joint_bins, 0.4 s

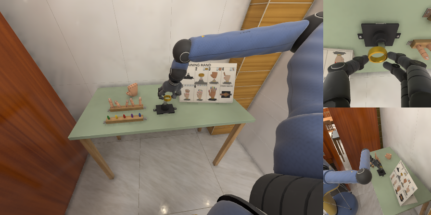R joints 119 52 -113 127 -73 -17 88, 743 -280 124, 52 -4 -85, 23 97 10, 44, tips 0 -34 176, 15 37 178, -15 28 177. Torso joints 496. Base. Head -18 39. Camera 136 -33 562, 73 -24 -64, -32 -95 0

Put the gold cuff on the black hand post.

124 122 125 125 133 126 125 48 128 128 128 128 128 128 128 128 128 128 128 128 128 128 128
